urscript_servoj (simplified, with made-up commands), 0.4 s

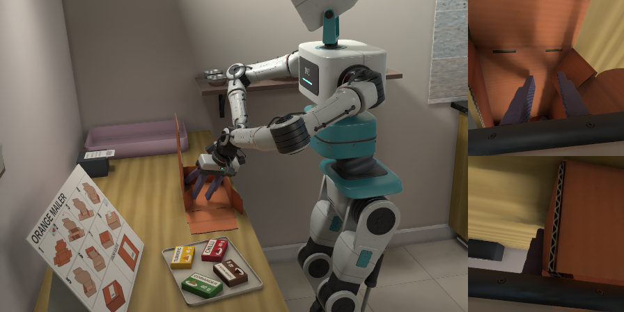R joints 77 37 -120 111 4 -70 113, 553 -164 826, 81 -1 -58, 2 100 0, 9. L joints 78 32 -101 102 55 -48 7, 522 24 839, 39 -37 -84, 91 30 29, 40. Torso joints 378. Base. Camera 657 1623 1554, -15 -93 -34, -98 17 -5
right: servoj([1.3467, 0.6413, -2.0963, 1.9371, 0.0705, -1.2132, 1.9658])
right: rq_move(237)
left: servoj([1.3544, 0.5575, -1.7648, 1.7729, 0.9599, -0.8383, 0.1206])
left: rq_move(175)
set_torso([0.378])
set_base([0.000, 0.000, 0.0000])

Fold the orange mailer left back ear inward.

right: servoj([1.3384, 0.6368, -2.0992, 1.9324, 0.0491, -1.2216, 1.9745])
right: rq_move(242)
left: servoj([1.3667, 0.5390, -1.7509, 1.7524, 0.9909, -0.8511, 0.1021])
left: rq_move(255)
set_base([0.000, 0.000, 0.0005])
